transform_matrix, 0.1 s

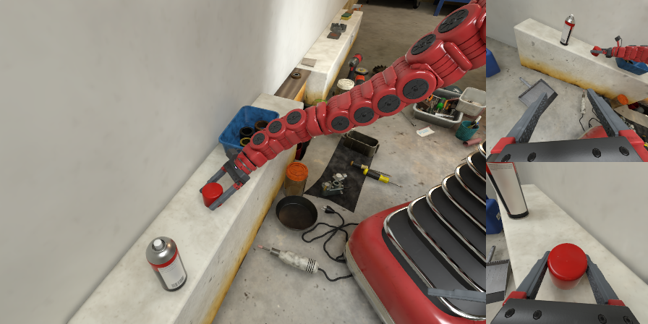R 717 -343 22, 83 15 -54, 17 -98 0, 62. L 438 157 182, 57 -57 -59, -44 -82 37, 80. Camera 773 178 677, -22 -68 -70, -95 32 -1
right matrix: 0.532 0.173 0.829 0.717 0.090 -0.985 0.148 -0.343 0.842 -0.004 -0.539 0.022; gripper: 0.062
left matrix: 0.693 -0.445 0.568 0.438 -0.055 -0.818 -0.573 0.157 0.719 0.366 -0.591 0.182; gripper: 0.080

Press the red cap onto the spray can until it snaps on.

right matrix: 0.532 0.173 0.829 0.717 0.090 -0.985 0.148 -0.342 0.842 -0.004 -0.539 0.022; gripper: 0.060
left matrix: 0.692 -0.445 0.568 0.438 -0.055 -0.817 -0.573 0.157 0.720 0.366 -0.590 0.182
